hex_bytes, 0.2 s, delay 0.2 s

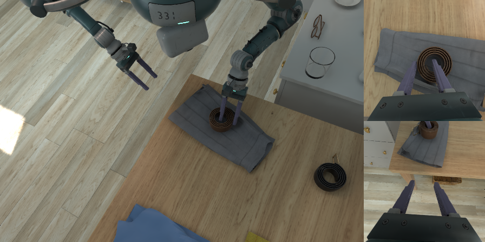R -221 892 666, 57 77 -30, -48 1 -88, 52. L 71 938 505, -20 86 -47, -92 1 40, 41. Camera 1744, -9 88 47, 99 11 0

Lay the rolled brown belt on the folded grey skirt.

8008008008008008005857FA7FD8048008008004DC
